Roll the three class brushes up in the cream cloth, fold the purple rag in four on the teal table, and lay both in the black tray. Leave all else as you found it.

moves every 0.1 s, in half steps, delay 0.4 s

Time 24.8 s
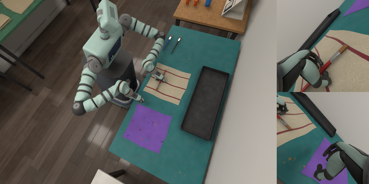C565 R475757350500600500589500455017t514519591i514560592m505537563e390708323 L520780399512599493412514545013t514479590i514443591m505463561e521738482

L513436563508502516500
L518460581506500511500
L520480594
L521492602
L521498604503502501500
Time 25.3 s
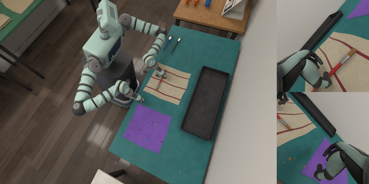C565 R475757350500600500589500455017t514519591i514560592m505537563e390708323 L520766404505600497411506546016t514480590i514441592m505463562e525729486

L521500604
L521498604
L521498604
L522498603
L522498603
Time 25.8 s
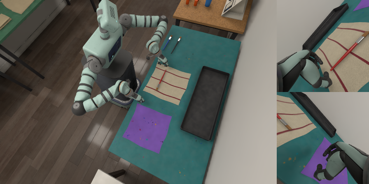C565 R476757350500600500589500455017t514519591i514560592m505537563e390707323 L526761429500600499412501547016t514481590i514440592m505463562e527724512

L521498602500502500500
L521498602
L520498603
L520498603
L521498600
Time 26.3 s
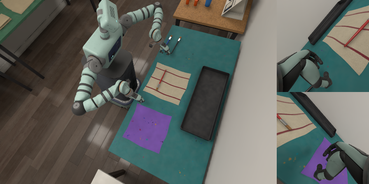C565 R476757350500600500589500455017t514519591i514560592m505537563e390708323 L532761458500600500412500547016t514481590i514440592m505463562e516716544

L520500595
L517512584
L516528569500500500500
L512544553
L506550537
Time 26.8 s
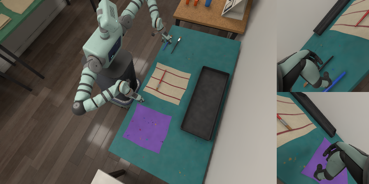C565 R476757350500600500589500455017t514519591i514560592m505537563e390708323 L537762486500600500412501548016t514481590i514440592m505463562e492690563

L501532520
L497510506500500500500
hold
L497496499
hold
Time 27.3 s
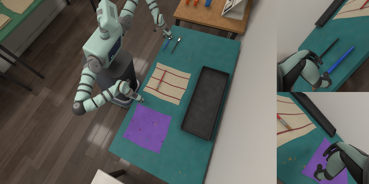C565 R476757350500600500589500455017t514519591i514560592m505537563e390708323 L541771504500600500412500548016t514481590i514440592m505463562e486682563

L500500500
L506514499
L510528497
L505532497
L502526499
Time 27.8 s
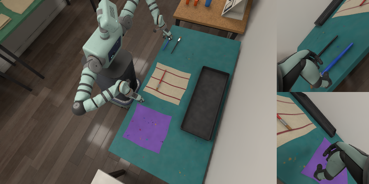C565 R476757350500600500589500455017t514519591i514560592m505537563e390708323 L541773504500600500412500548016t514481590i514440592m505463562e487683563

L498514501
hold
L497498499
Lt500497500i500503500
L498498501t500495500i500505500
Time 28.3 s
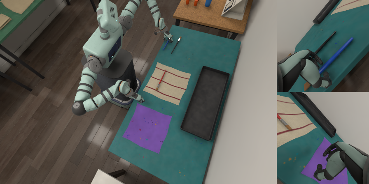C565 R476757350500600500589500455017t514519591i514560592m505537563e390708323 L543780504500600500412500548016t514481590i514440592m505463562e491690564

hold
Li500505500
Li500505500
Lt500499500
Lt500498500i500505500
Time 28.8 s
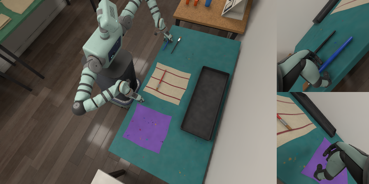C565 R476757350500600500589500455017t514519591i514560592m505537563e390708323 L543780504500600500412500548013t514478591i514443591m505463562e491690564

Lt500497500i500505500
Lt500497500
Lt500500499i500501500
Lt501497498i501503498m500500499
Lt501494497i501505497m500500497
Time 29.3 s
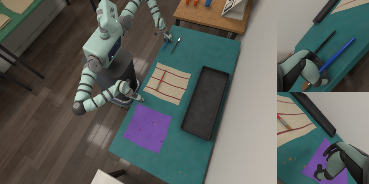C565 R476757350500600500589500455017t514519591i514560592m505537563e390708323 L543781504500600500412500548006t514475591i515449591m505463562e491690564

Lt501493497i501506497
Lt501493497i501507497m500500497
Lt501493497m500500497
hold
Li501507497m500500497
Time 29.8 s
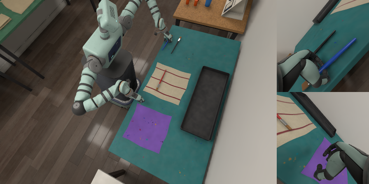C565 R476757350500600500589500455017t514519591i514560592m505537563e390708323 L543781504500600500412500548003t515473590i516452591m505463561e491690564

Lt501493497
hold
L497498499m500500498
hold
L496498500
Lm500499498
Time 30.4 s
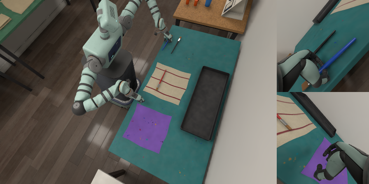C565 R476757350500600500589500455017t514519591i514560592m505537563e390708323 L543781504500600500412500548002t515473590i515453591m505463556e491690564

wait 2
L498488501
L497476499
L494458489
L492440480
L486430464500498500500
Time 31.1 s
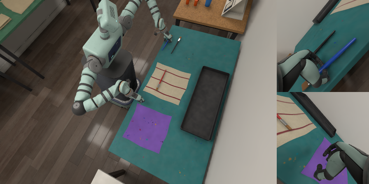C565 R476757350500600500589500455017t514519591i514560592m505537563e390708323 L543781504500600500412500548003t515473590i515453591m505462552e491690564

L482432448
L475452427
L469478410
L470494403
L470498399e590616457
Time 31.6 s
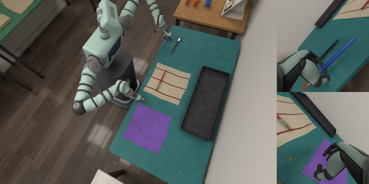C565 R476757350500600500589500455017t514519591i514560592m505537563e390708323 L541768499500600500412500548003t515473590i515453591m505462552e488684563

L467496398500498500500
L467496398
L465496399
L465496399
L467496398499500498500
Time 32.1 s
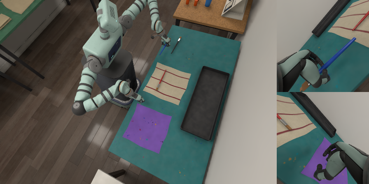C565 R476757350500600500589500455017t514519591i514560592m505537563e390708322 L534762474500600500412500547003t515473590i515453591m505462552e503704558

L467498398
L466498400
L466498400
L470504407499498498500
L473514417497498495500
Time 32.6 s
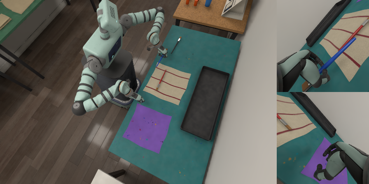C565 R476757350500600500589500455017t514519591i514560592m505537563e390708323 L526762445500600500411500546003t515473590i515453591m505462552e523723529

L477532438494500492500
L485548458493500490500
L491554473493500490500
L493554481493500490500
L494544492493500490500
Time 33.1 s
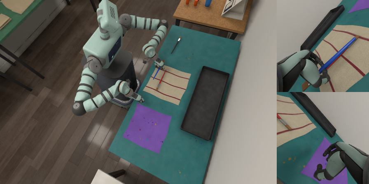C565 R475757350500600500589500455017t514519591i514560592m505537563e390708323 L518764418502600500411502545003t515473590i515453591m505462552e527726496

L496528500495500494500
L499514503498500496500
hold
hold
hold
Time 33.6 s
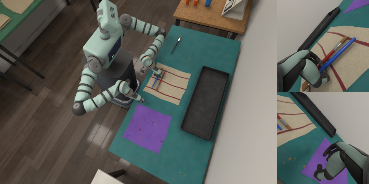C565 R475757350500600500589500455017t514519591i514560592m505537563e390708323 L515778409511599495412512545003t515473590i515453591m505462552e523738489

hold
hold
L500496504
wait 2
L499498503
hold
Lt501492497
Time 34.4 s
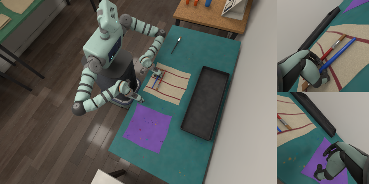C565 R475757350500600500589500455017t514519591i514560592m505537563e390708323 L515780409513599494412514545003t515473590i515453591m505462552e523739490

Lt501495498i501503498m500501502
Lt500501500i500496499m500502506
Lt500505500i499491500m500500507
Lt499506501i498491500m500499506
Lt499506501i499493501m500500505
Li499498500
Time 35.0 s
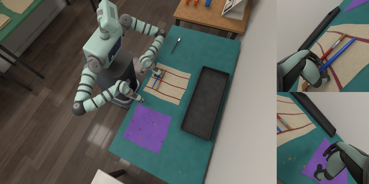C565 R475757350500600500589500455017t514519591i514560592m505537563e390708323 L515780409513599494412514545003t515473590i515452591m505463553e523740490

L499498503t500503501
Lt500503501i500501500
hold
L499496503t500505501i500497500
L500478504t500505501
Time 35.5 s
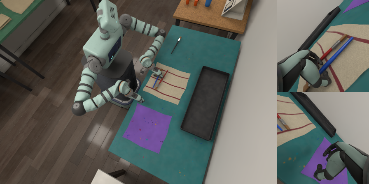C565 R475757350500600500589500455017t514519591i514560592m505537563e390708323 L515780409513599494412514545013t514478590i514443591m505464562e523739490

L502456508499500503500
L509432522506500511500t499500500
L519420540509502518500t500498500
L531436559508502516500
L539460574506500511500
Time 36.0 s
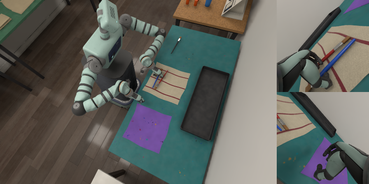C565 R476757350500600500589500455017t514519591i514560592m505537563e390708323 L516777410512599494412513545018t514483591i514441591m505464562e523739490

L544480585503500505500
L548492592
L549496594
L546498593502502499500
L548498592
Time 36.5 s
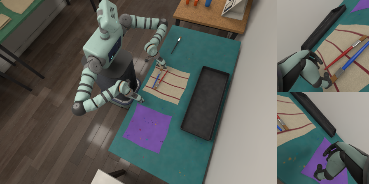C565 R475757350500600500589500455017t514519591i514560592m505537563e390708323 L523762424500600499411501546017t514481591i514440591m505464562e528727503

L548498592
L549498594500502500500
L549498594
L548496592
L547498590
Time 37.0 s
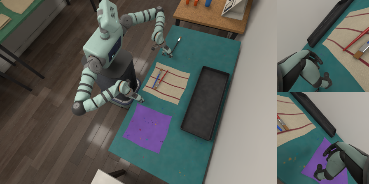C565 R476757350500600500589500455017t514519591i514560592m505537563e390708323 L537762450500600500412500547017t514481591i514440591m505464562e521722534

L547500590
L545502587500502500500
L538512577
L531526563
L525544548
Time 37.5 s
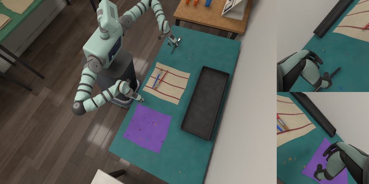C565 R476757350500600500589500455017t514519591i514560592m505537563e390708323 L550762476500600500412500548017t514481591i514440591m505464562e506709556

L518552534
L507532519
L499508507
hold
hold
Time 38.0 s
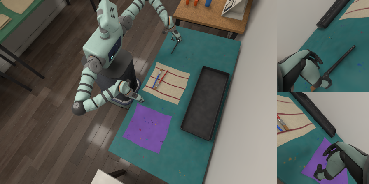C565 R476757350500600500589500455017t514519591i514560592m505537563e390708323 L560770494500600500413500549017t514481591i514440591m505464562e498700562

hold
hold
L499498498
L498496496
L496496497
hold
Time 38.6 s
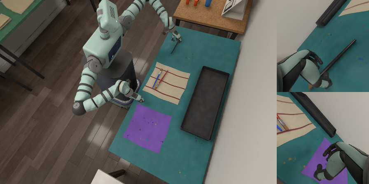C565 R476757350500600500589500455017t514519591i514560592m505537563e390708323 L560773496500600500413500549017t514481591i514440591m505464562e498702562

hold
hold
L508514503500498500500
L516530505
L511532503500498500500
L501526502
